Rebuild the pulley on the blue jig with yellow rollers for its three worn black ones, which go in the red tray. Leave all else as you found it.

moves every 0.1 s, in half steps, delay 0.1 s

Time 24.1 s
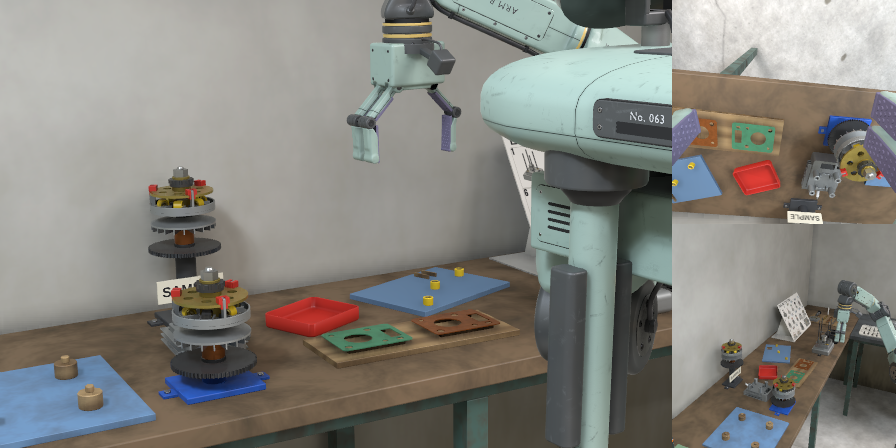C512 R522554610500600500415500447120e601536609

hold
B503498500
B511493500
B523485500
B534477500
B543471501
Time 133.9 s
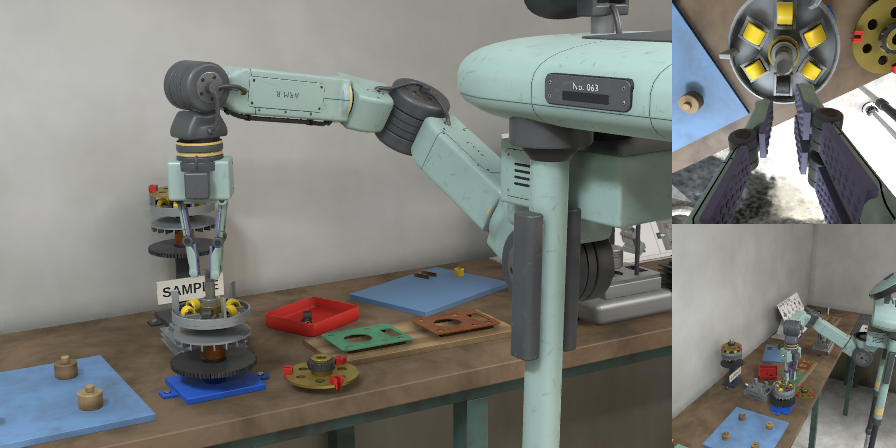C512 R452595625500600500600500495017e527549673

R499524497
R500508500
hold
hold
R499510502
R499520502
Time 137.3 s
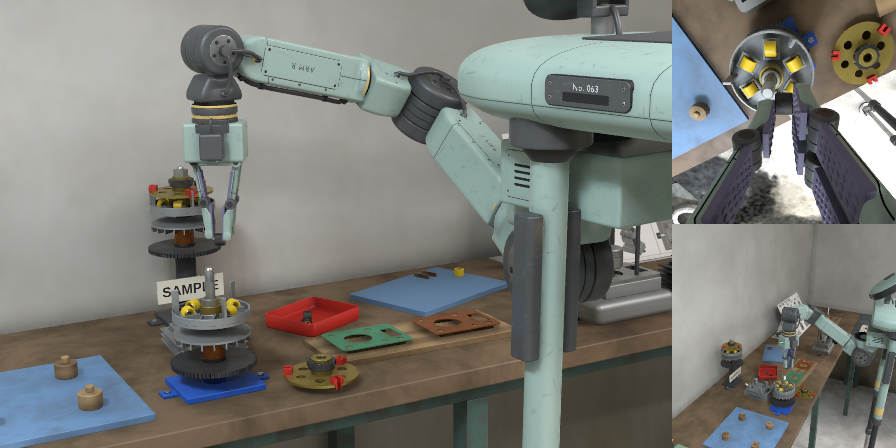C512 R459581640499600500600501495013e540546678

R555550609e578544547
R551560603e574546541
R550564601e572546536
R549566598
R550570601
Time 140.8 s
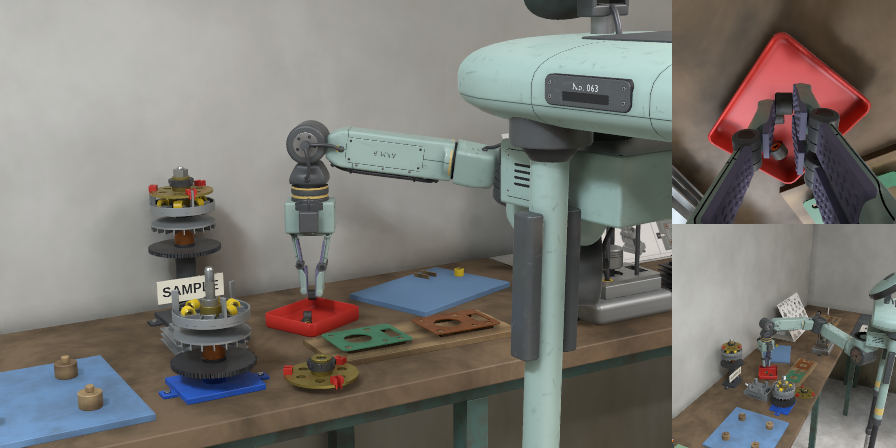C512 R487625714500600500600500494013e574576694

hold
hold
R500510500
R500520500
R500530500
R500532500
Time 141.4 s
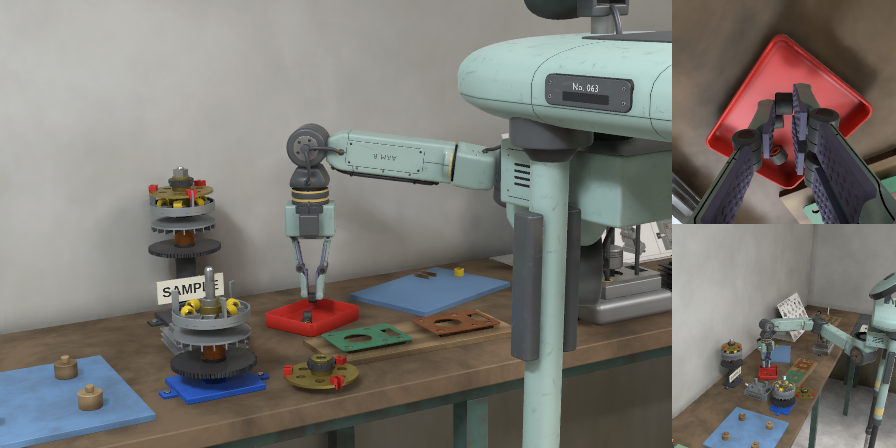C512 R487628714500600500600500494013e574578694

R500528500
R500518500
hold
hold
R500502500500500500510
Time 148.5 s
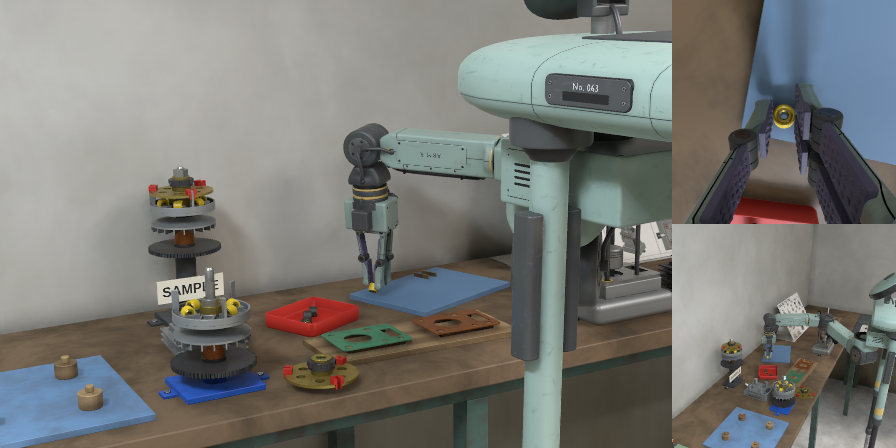C512 R515630745498600497586500450017e588577692

R510510517450500530500
R507510514464500521500
R505508509482500512500
R503506503495500502510
R500504500501500498509
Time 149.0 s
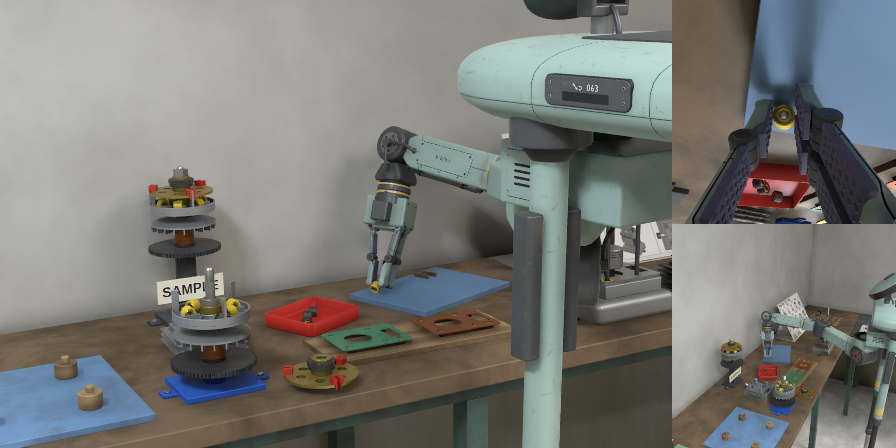C512 R517632748481593468586501450018e581584694

hold
R502502501
R502500501
R502490501
R500478500501498498500
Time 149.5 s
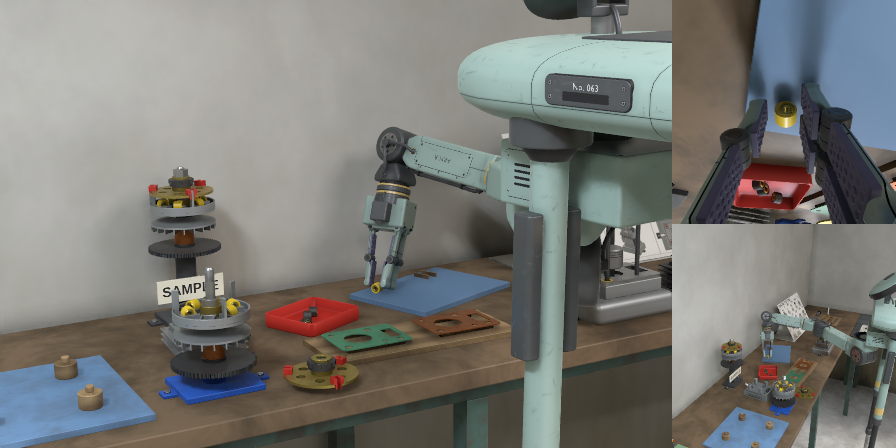C512 R517631748481593469586500450026e581584694

R498474499503486499500
R496482498506470496500
R496490500513444495500
R495496498519422495500
R495498496522410499500e489476500
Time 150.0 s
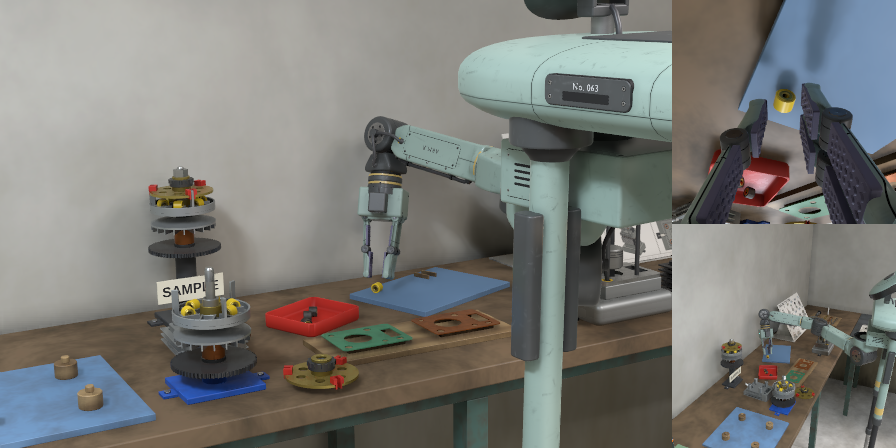C512 R516627748495596473599501484026e575580694

R498500495522406501500
R500498496523402503500
R500500496521404507500
R500500496519406511500
R500500496516412514500
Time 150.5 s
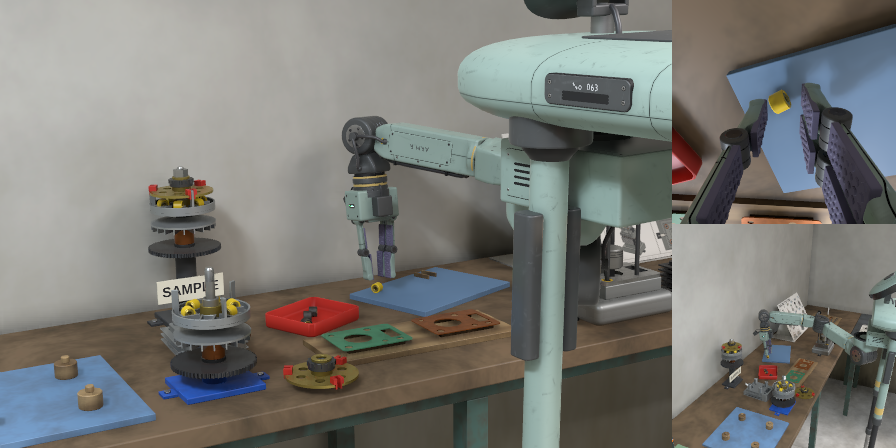C512 R516627746506600493578500563026e581576693

R502500496511432514500
R501500498507456510500
R500500500502478505500
hold
hold
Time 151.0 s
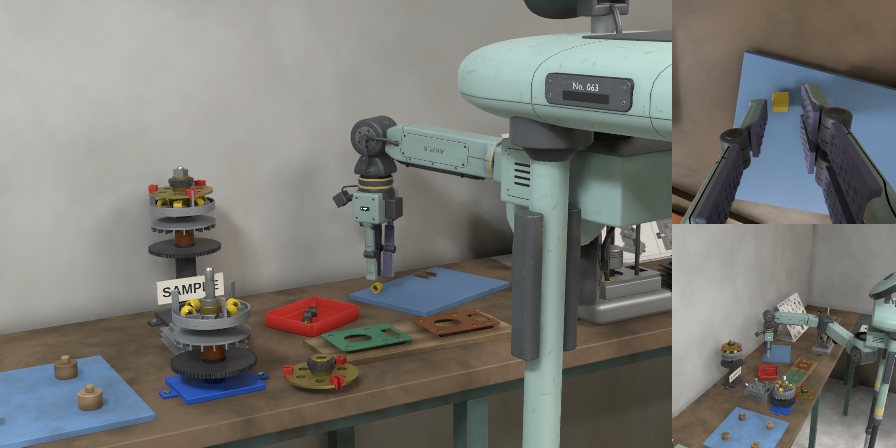C512 R516627746500600500550501587026e588577692

R500500500500500500500
R501502498
R502508495
R504514491500502500500
R503518493
R502516496
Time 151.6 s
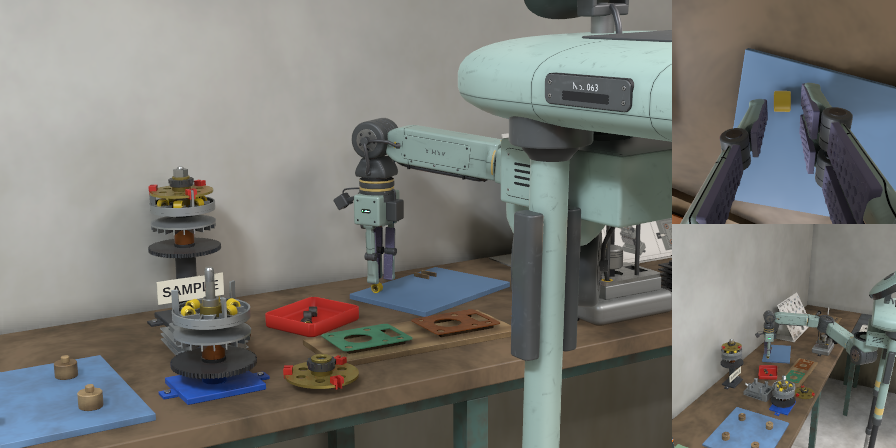C512 R517629745500600500551500586026e589578692

R500510500
hold
hold
R500500500500500500481
hold
hold
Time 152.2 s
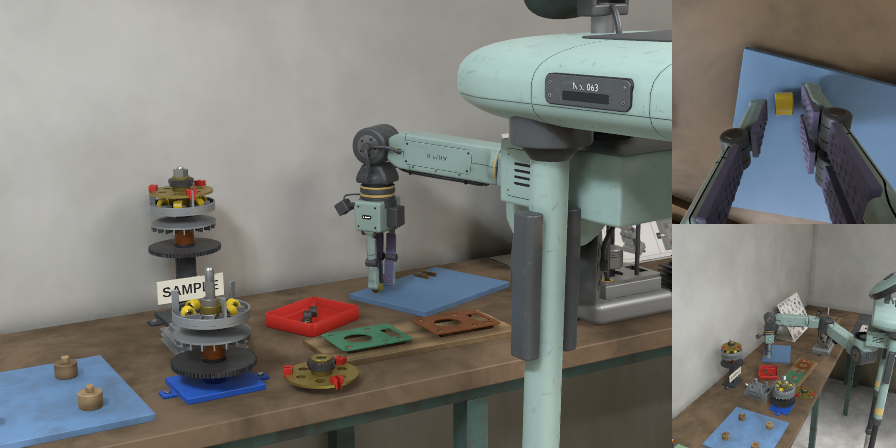C512 R517631744500600500551500586024e590579692

hold
hold
hold
hold
hold
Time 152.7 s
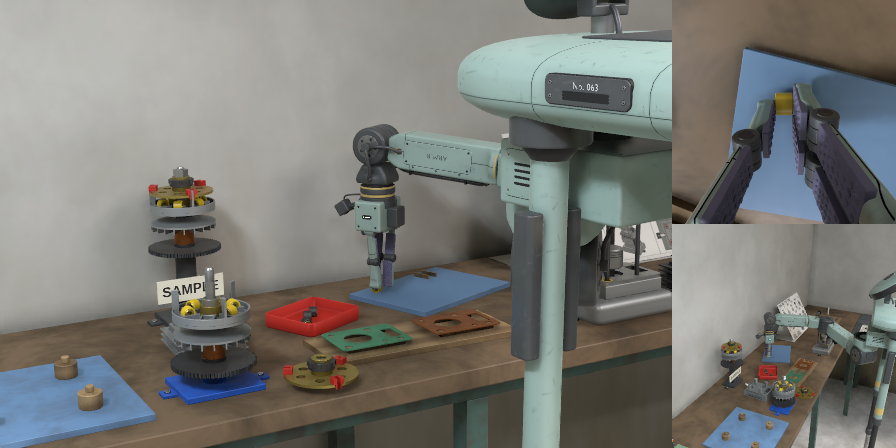C512 R517631744500600500551500586013e590579692

hold
hold
R498484499
R497464497
R487436479500506500500
R475420456500514500500
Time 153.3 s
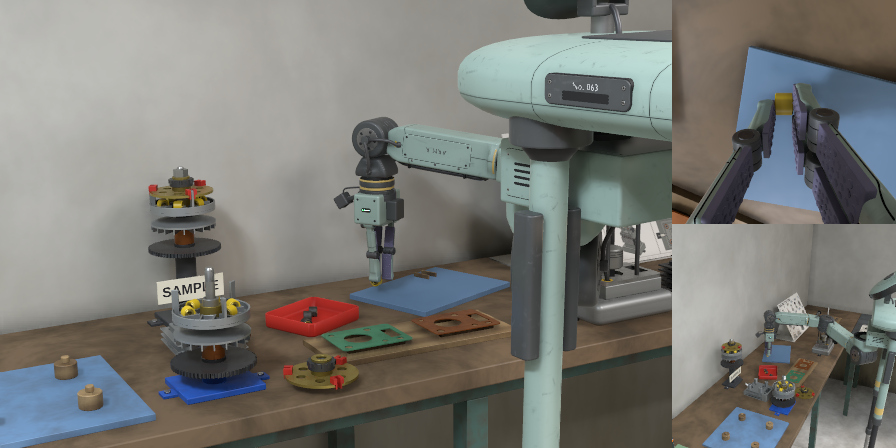C512 R516624743500600500552501585013e589575691

R461414430500522500500
R453420414498526499500
R448430405498530499500
R444434399498530499500
R445440397498530499500
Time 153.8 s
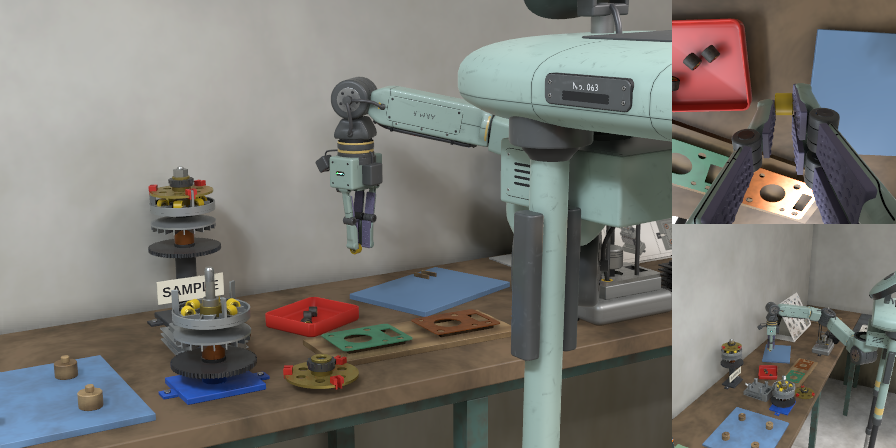C512 R504605722500600500570500571013e586563689

R443446396498532499500
R442450398497532501500
R441452395497532501500
R438452392499532502500
R439454390500532500500
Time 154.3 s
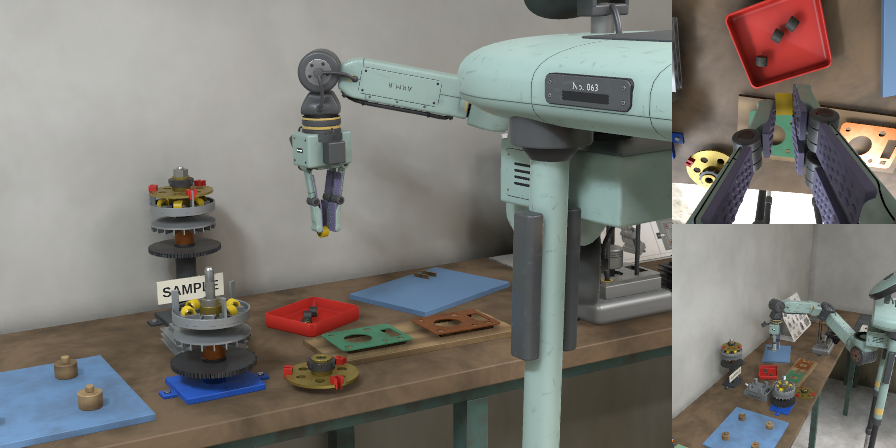C512 R490592695500600500587500549013e577551686

R439454390498532499500e439476491
R440458393497534501500e434482491
R438462392497534501500e427492492
R441464391500534500500e424484484
R438468388500534500500e412494486
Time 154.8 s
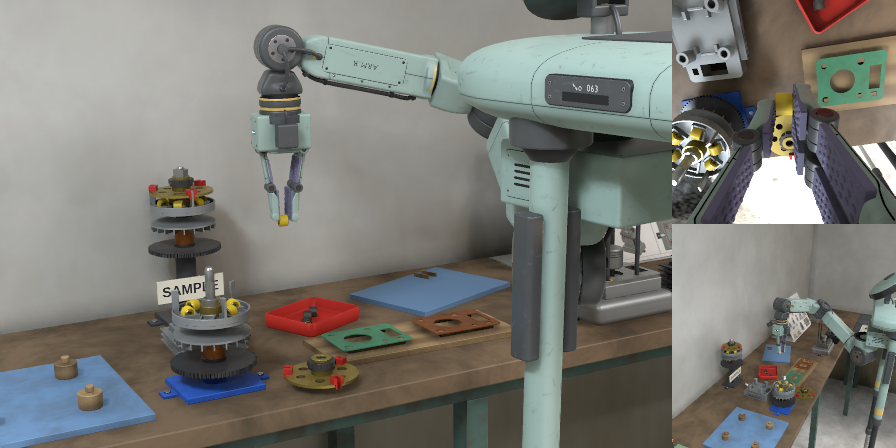C512 R475581667500600500597500522013e560546682

R438474388500534500500e412488477
R436484387498532499500e409492473
R437494389497528501500e410500471
R439514390499520502500e413506468
R441536395499512502500
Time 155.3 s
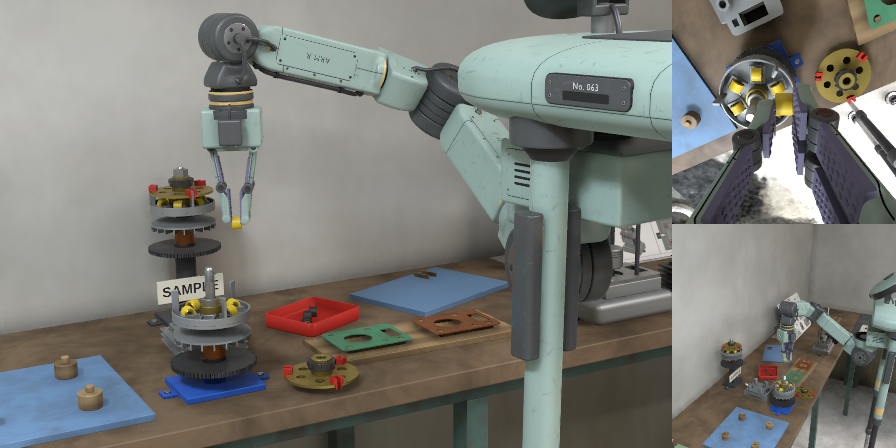C512 R459578638500600500600500497013e537544675

R455564419499506502500e441520481
R468582442e449550502
R484576471e468556514
R493550490e485538513
R500524500500500500500
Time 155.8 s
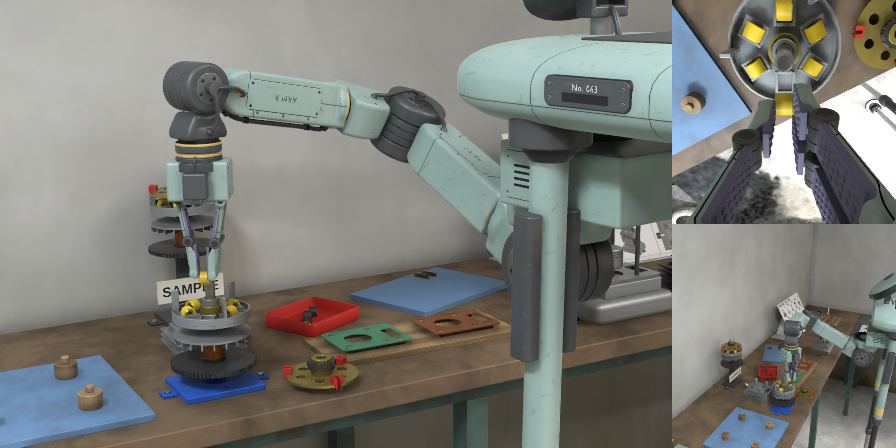C512 R452594625499600500600501494013e526553674

hold
hold
R500500500
R500502500
R500510500
R502520501500498500500
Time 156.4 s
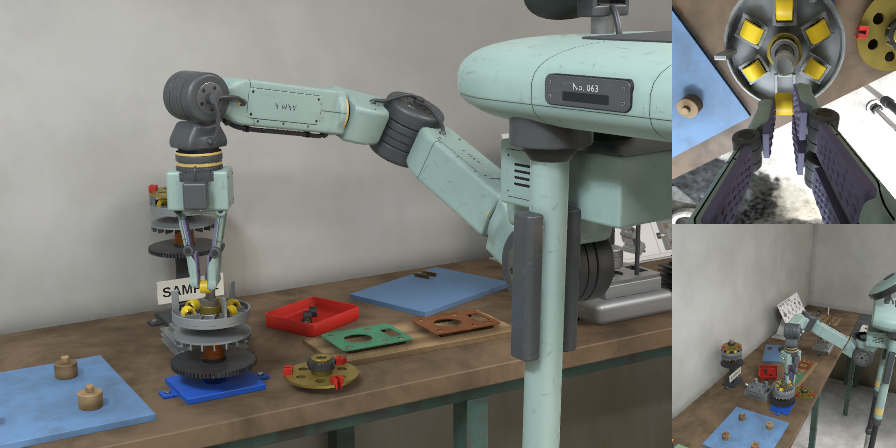C512 R452596625500600500600500494013e525554674

R502532501
R502538501
R500534500
R500524500
R499518502
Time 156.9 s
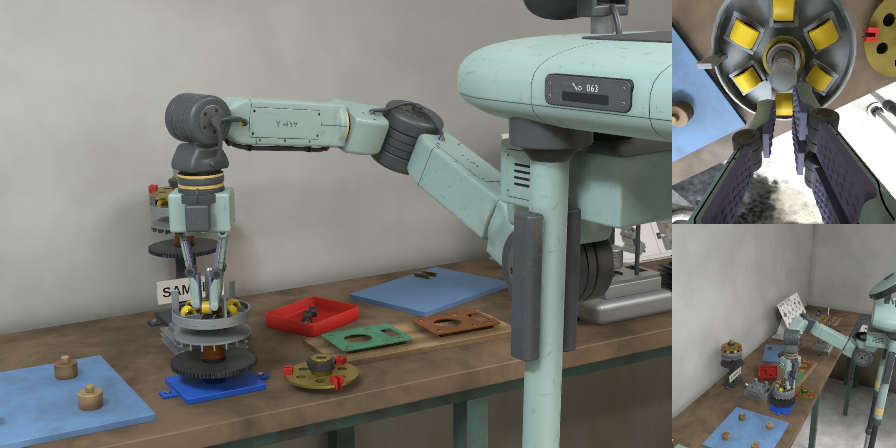C512 R452604625500600500600500495013e526557676

R499516502
R500510500
hold
hold
R500500500500500500510
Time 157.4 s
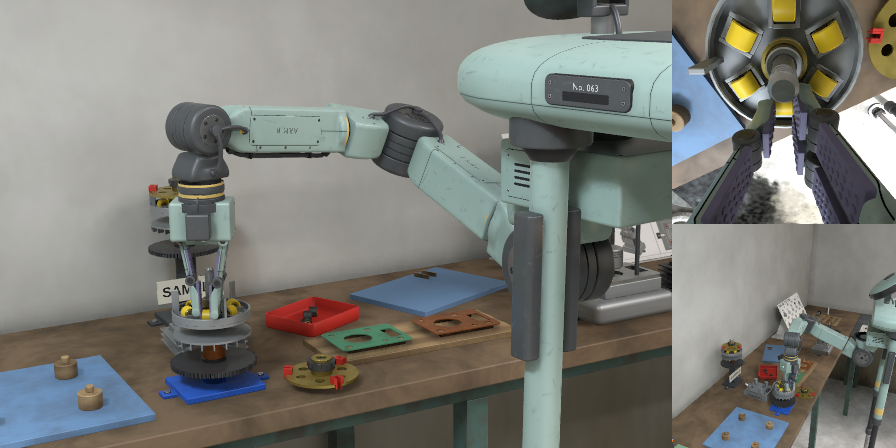C512 R452606625500600500600500495013e526558676

R500500500500500500504
hold
hold
R500494500
R500482500
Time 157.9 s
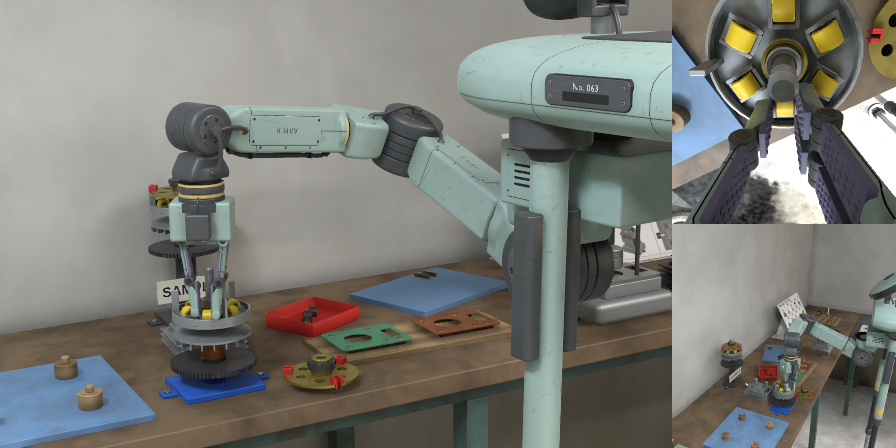C512 R452606625500600500600500495017e526558676

R500466500
R500456500
R499444502500494500500
R500430504500482500500
R501432513500464500540
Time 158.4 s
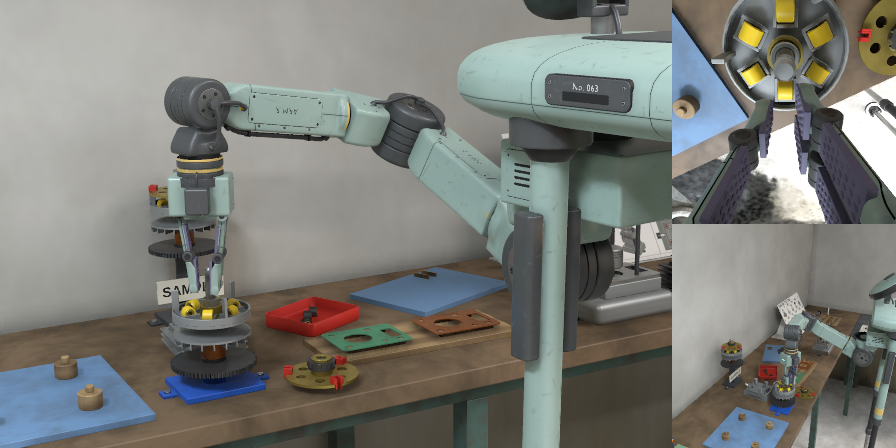C512 R452594626499600500600501500017e526553674

R500454524500448500540e496506500
R498492534500448500540
R497526542500462500540
R500538539500482500540
R500534530500494500540
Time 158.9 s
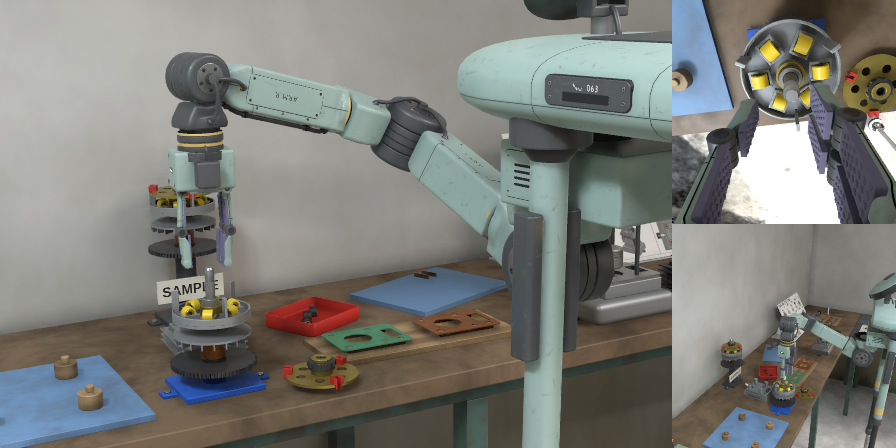C512 R452592634500600499594501534049e527557677

R499520517500498500540
R499508506502500501540
R501500503502500501540
R500498500500500500540
R500500500500500500536
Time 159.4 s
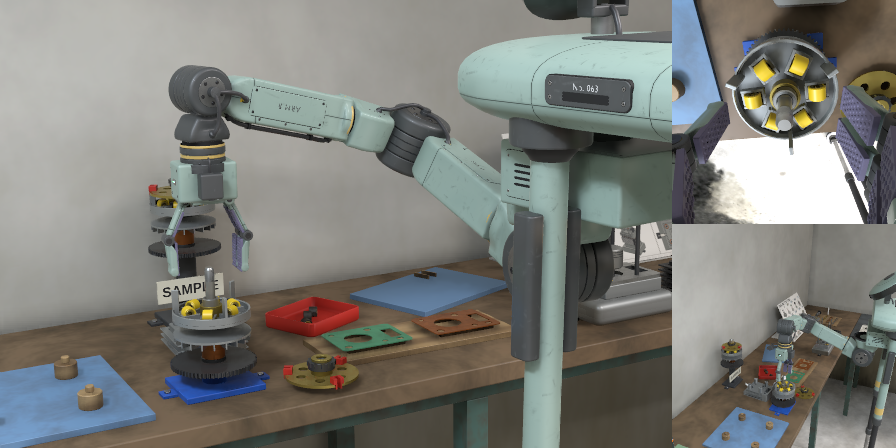C512 R452594636499600500594501535093e528559678

hold
hold
hold
hold
hold
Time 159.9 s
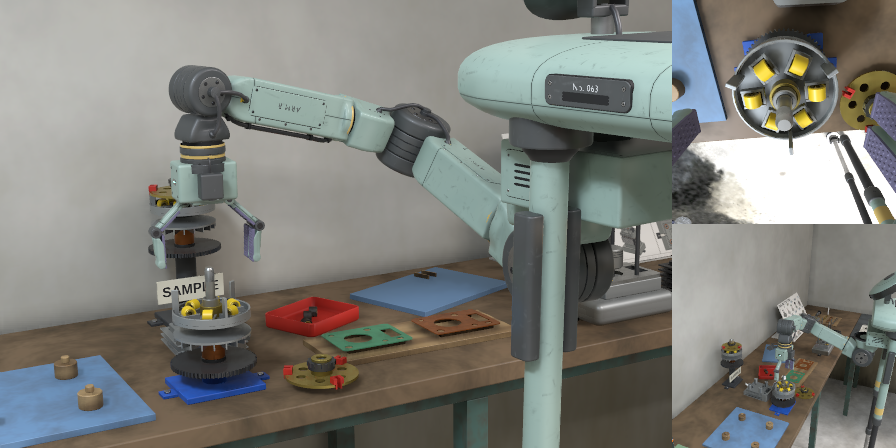C512 R452595636499600500594501535120e528559678

R504484500
R515468500
R548462499500502500500
R584472498
R610494498e582502536
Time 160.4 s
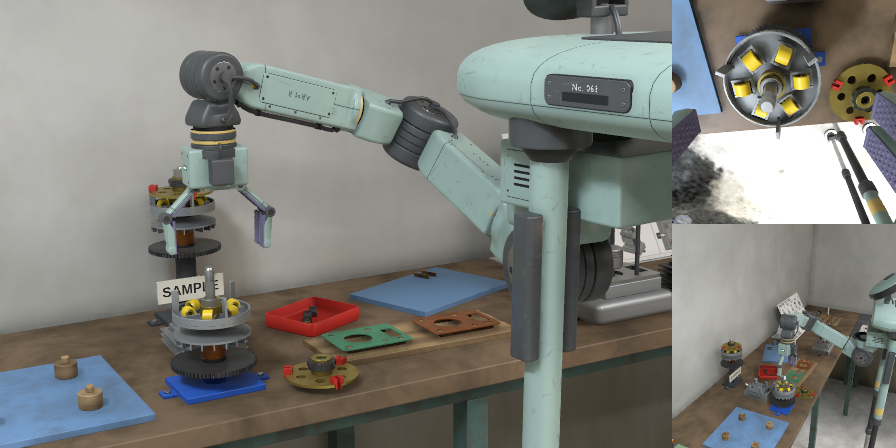C512 R461588636499600500594501534120e535555680

R622520497e590518539
R615552496499502497500e589536541
R599578498e589526531
R576606496e582520523
R554618497e558528517
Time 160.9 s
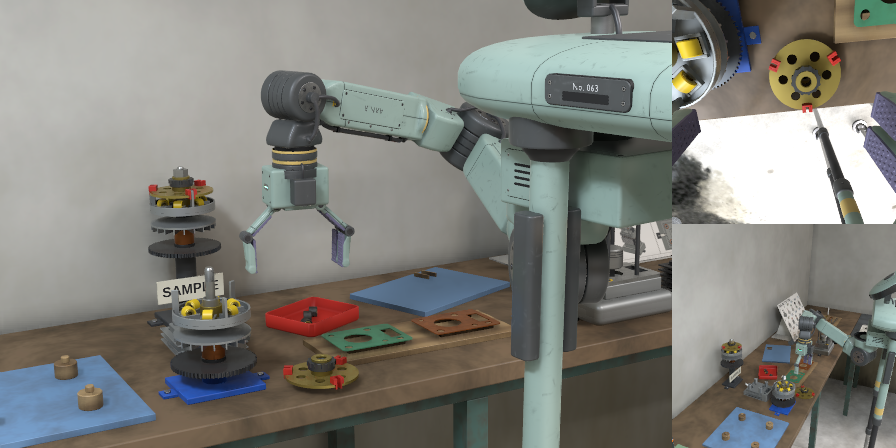C512 R487603636499600500594501533120e558561689

R531618498e530548517
R515610500e514554517
R507580499
R503546499
R500522500
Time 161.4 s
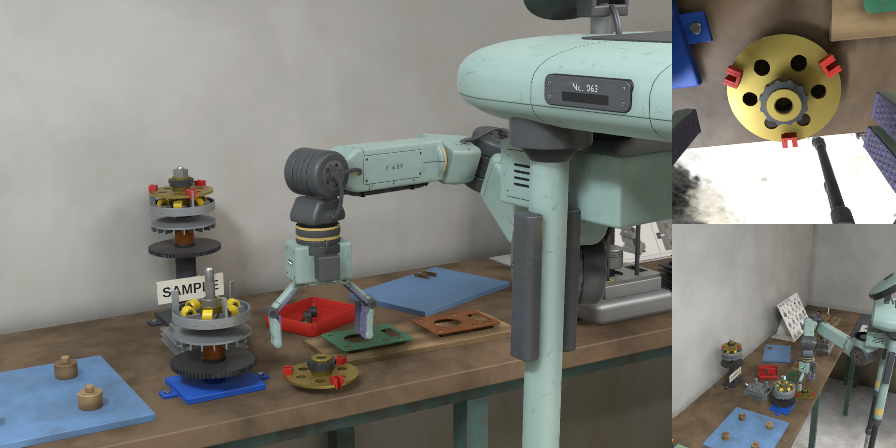C512 R492626635500600499594500534120e562570692

hold
hold
hold
R501512498
R501526498
R499540497
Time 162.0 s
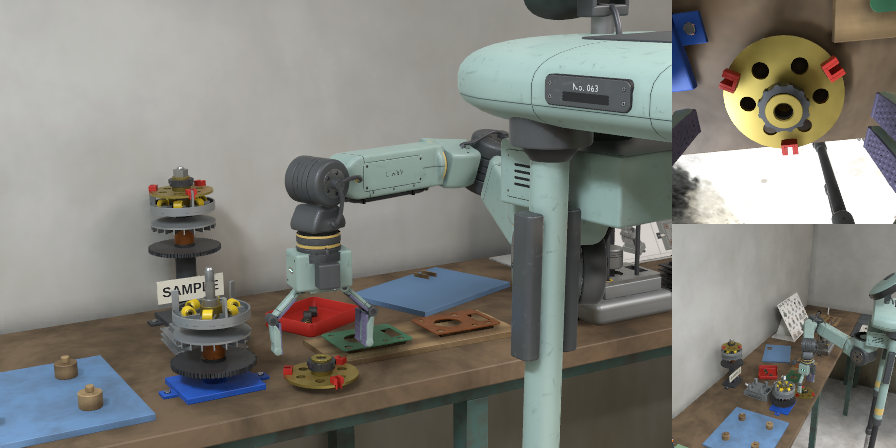C512 R491629635500600500594500534120e562572692

R498540499
R500534500
R500522500
R500510500
R500504500
